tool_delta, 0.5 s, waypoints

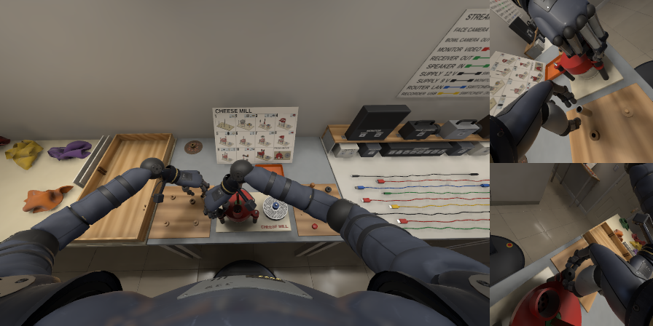R -98 632 225, 0 100 0, -90 0 -43, 22, tips 14 28 125, 24 65 125, 7 66 125, -10 43 56, -22 42 51. L -202 662 319, 0 100 0, -98 0 -18, 29, tips 15 -24 124, 24 -69 125, 7 -69 125, -10 -40 66, -21 -39 60. Base. Head 0 54. Camera 1625, 0 81 58, 100 0 0

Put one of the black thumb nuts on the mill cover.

R501501501499500616485t502511498i499497499m500496499r500499500l501499501 L500500500500500500501t500500500i500500500m500500500r500500501l501500500 B500500500
